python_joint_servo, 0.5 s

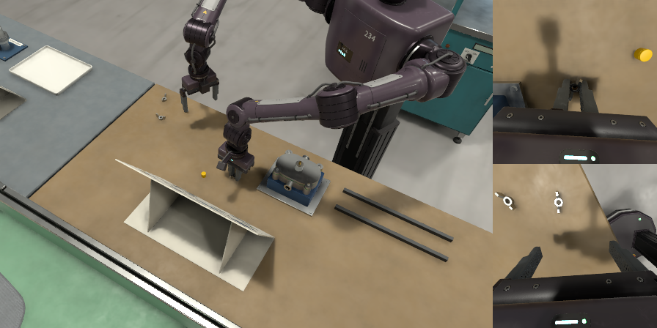R joints 106 59 -127 99 -66 4 40, 464 -341 92, 0 0 -100, -100 2 0, 110. L joints 89 -8 -125 62 -57 14 6, 503 -50 12, 0 0 -100, 36 -93 0, 15. Torso joints 855. Base. Camera 971 598 1088, -38 -49 -78, -82 56 5
right.servo_j([1.856, 1.031, -2.219, 1.736, -1.152, 0.077, 0.692])
right.gripper.move(0.110)
left.servo_j([1.550, -0.143, -2.184, 1.089, -1.002, 0.247, 0.112])
left.gripper.move(0.015)
torso.move(0.855)
base.move(0.000, 0.000, 0.000)

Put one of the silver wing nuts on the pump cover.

right.servo_j([1.856, 1.029, -2.218, 1.734, -1.152, 0.078, 0.691])
left.servo_j([1.574, -0.131, -2.168, 1.117, -1.019, 0.252, 0.117])
left.gripper.move(0.000)
